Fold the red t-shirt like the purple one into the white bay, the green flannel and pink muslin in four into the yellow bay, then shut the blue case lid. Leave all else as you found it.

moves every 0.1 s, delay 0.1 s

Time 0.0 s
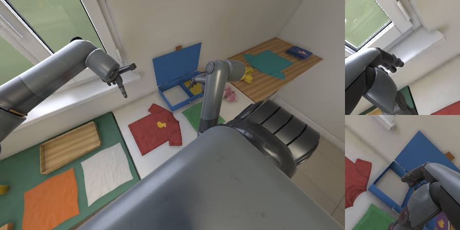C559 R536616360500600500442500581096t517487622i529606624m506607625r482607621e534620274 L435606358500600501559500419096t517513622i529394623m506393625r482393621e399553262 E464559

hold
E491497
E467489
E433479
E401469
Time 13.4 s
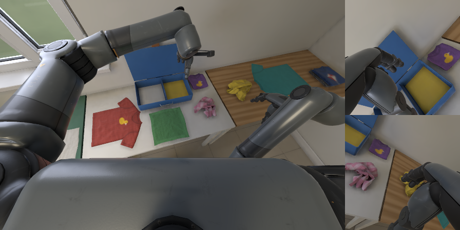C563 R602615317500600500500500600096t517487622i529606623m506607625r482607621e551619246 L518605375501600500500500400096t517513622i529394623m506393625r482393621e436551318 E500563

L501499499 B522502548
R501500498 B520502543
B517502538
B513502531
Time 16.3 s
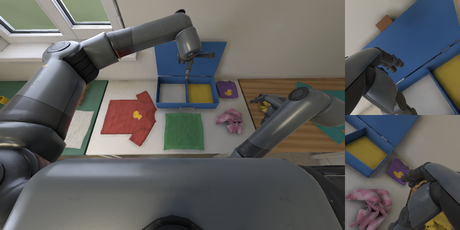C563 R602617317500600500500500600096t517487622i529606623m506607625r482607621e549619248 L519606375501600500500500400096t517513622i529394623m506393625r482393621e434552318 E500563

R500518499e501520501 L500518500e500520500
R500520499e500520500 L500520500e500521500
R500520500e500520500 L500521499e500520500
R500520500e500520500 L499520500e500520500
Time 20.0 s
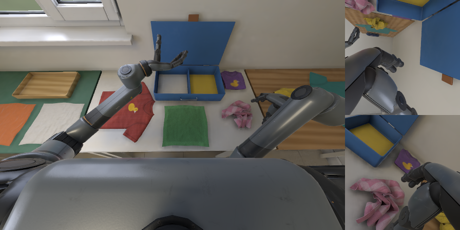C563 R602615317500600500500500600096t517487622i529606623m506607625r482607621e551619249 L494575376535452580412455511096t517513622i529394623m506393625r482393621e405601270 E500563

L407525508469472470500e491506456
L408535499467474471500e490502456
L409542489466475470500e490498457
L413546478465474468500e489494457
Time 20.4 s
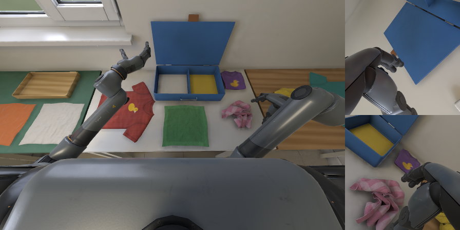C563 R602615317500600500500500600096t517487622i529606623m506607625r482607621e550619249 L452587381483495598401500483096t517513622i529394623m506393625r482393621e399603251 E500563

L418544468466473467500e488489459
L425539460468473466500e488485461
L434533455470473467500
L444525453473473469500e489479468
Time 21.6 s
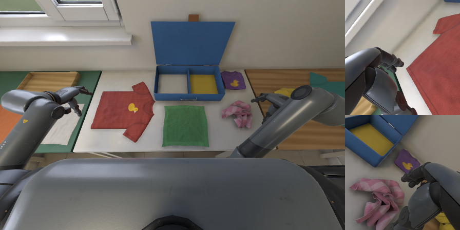C563 R602615317500600500500500600096t517487622i529606623m506607625r482607621e550619249 L390620330493600507494507400096t517513622i529394623m506393625r482393621e386580213 E500563

L498499492496496496500e498494498
R500500500 L499499497498498498500
L500500499
hold
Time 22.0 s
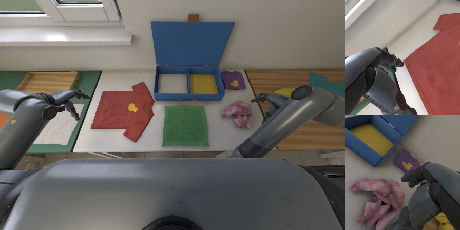C563 R602615317500600500500500600096t517487622i529606623m506607625r482607621e550619249 L389620325500600500502500400096t517513622i529394623m506393625r482393621e385577211 E500563

hold
hold
R498499502
R494497508501499501500
R488493516502498502500e502500506
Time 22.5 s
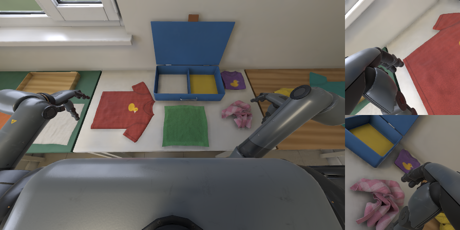C563 R601615318500600500500500600096t517487622i529606623m506607625r482607621e550619249 L389620325500600500502500400096t517513622i529394623m506393625r482393621e385577211 E500563

R481489523503497503500e503500509
R474486528503497504500e503499512
R466482533504496505500e503498514
R458478536504495505500e503497517
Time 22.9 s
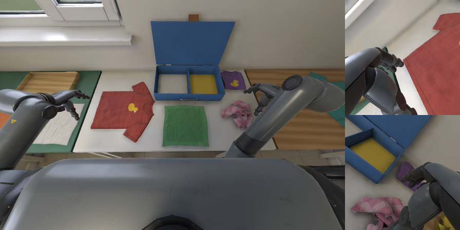C563 R592609329495600504496495600096t517487622i529606623m506607625r482607621e551619253 L389619325500600500502500400096t517513622i529394623m506393625r482393621e385577211 E500563

R450475538504494505500e503496520
R443473536504493505500e504496521
R436470533503493505500e504494523
R429469529503492505500e503492525
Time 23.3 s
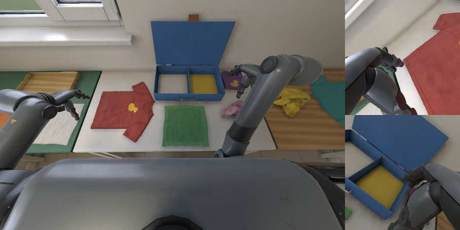C563 R568598345487599509487489599096t517487622i529606623m506607625r482607621e553617262 L389619325500600500502500400096t517513622i529394623m506393625r482393621e385577211 E500563

R423469523502492505500e503491526
R416468516502492505500e503489527
R409469508501491505500e502487529
R404472498499491506500e501484531
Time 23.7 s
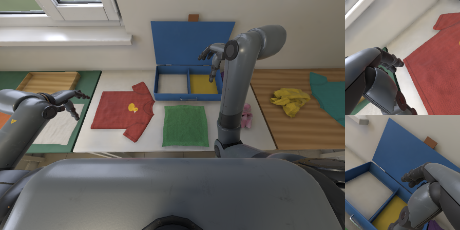C563 R532584354479597509476486596096t517487622i529606623m506607625r482607621e555613274 L389620325500600500502500400096t517513622i529394623m506393625r482393621e385577211 E500563

R403477487498492506500e501482532
R406485478497493504500e501480532
R415496471496495501500e500478530
R424506466495497499500e500476528
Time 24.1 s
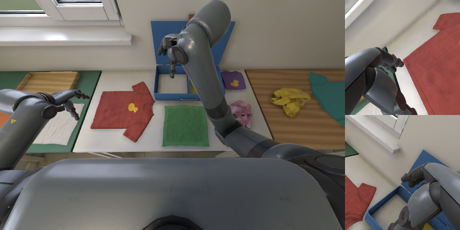C563 R491575347474596503466488593096t517487622i529606623m506607625r482607621e555605288 L389619325500600500502500400096t517513622i529394623m506393625r482393621e385577211 E500563

R435517464494500498500e500475527
R447526465494502496500e500474525
R459533469495504494500e500474523
R472538475497506494500e501474520
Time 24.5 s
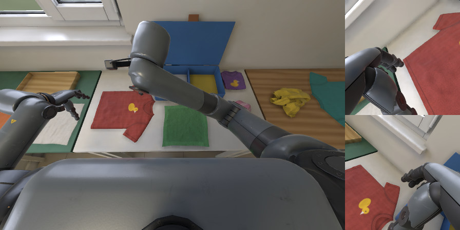C563 R464584332480598495466498594096t517487622i529606623m506607625r482607621e555594300 L389619325500600500502500400096t517513622i529394623m506393625r482393621e385577211 E500563

R483541480498508493500e502475518
R493541487499509493500e501476516
R500539493500510494500e501477514
R505535498501510494500e501479512
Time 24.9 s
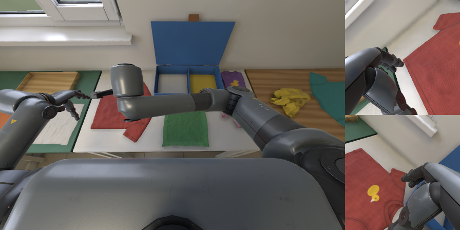C563 R458602324490599495479503598096t517487622i529606623m506607625r482607621e555582309 L389620325500600500502500400096t517513622i529394623m506393625r482393621e385577211 E500563

R509531501501509495500e501480510
R511526504502508496500e501485507
R511520505502507496500e500487506
R509515504502506497500e500489505
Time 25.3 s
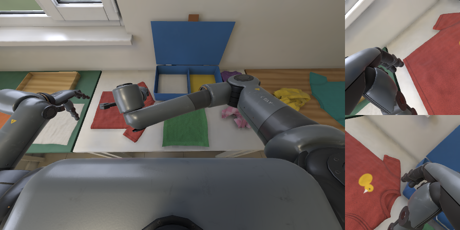C563 R462616325497600498493502600096t517487622i529606623m506607625r482607621e556574313 L389619325500600500502500400096t517513622i529394623m506393625r482393621e385577211 E500563

R507510504502504498500e500492503
R504505502501502499500e500496501
hold
hold
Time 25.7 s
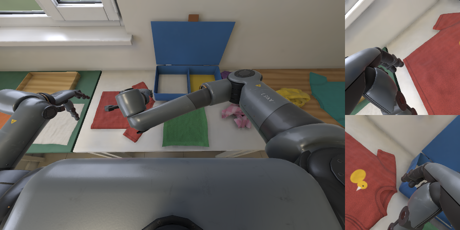C563 R465620327500600500498500600096t517487622i529606623m506607625r482607621e556571314 L389620325500600500502500400096t517513622i529394623m506393625r482393621e385577211 E500563

R500501500 Lm500501500r500501500
R500504500t500506502i499494501m500494500r501494500 L500503500t500495502i499506501m500506500r501506500
R500507500t500511502i499489501m500488500r501488500 L500507500t500489502i499511501m500512500r501512500
R500510500t500512501i499489501m500488500r501488500 L501511500i499511501m500512500r501512500
R500513500t500512500i499488500m500488500r501489500 L501514499t500489500i499512500m500512500r501512500
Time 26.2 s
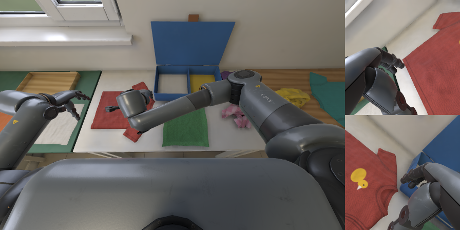C563 R465621327500600500498500600092t517492623i528600625m506601625r483601621e556571314 L389621325500600500502500400092t517508623i528400625m506399625r483399621e385578211 E500563

R499515500t500510500i499488500m500488500r501488500 L500515499t500490500i499512500m500512500r501512500
R499515499t500511500i499489500m500488500r501488500 L500515499t500490500i499511500m500512500r501512500
R500515499t500513500i499489500m500488500r501488500 L500515500t500488500i499511500m500512500r501512500
R500515499t500505500i500499500m500500499r500495500e498503499 L501515500t500489500i500505500m500505500r500505500
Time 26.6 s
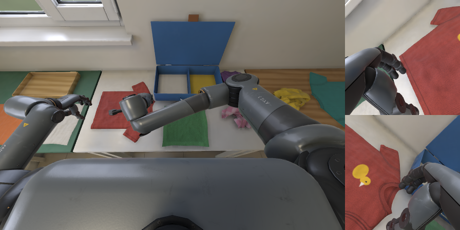C563 R464628327500600500498500600063t517506624i527585625m506586625r484586621e555574313 L389628325500600500502500400063t517495624i527415625m506414625r484415621e387579211 E500563

R499515500t500514498i500493499m500498499r500496500 L500515499i500505500m500505500r500504500
R499514500t500501500i500497500m500497500r500498500 L500515499t500495499i500505499
R500515499t500502500 L501515500t500501500i500502500m500502500
R500515500t500499500m500500501 L500515500t500497500i500503500m500502500
